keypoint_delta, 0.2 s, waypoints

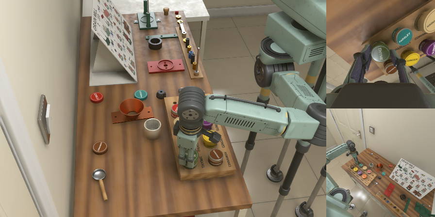R 91 882 713, 5 99 14, 37 -15 92, 50. Base. Camera 1817, 1 70 72, 100 -1 0

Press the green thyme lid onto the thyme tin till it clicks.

R503500508497496496490507478
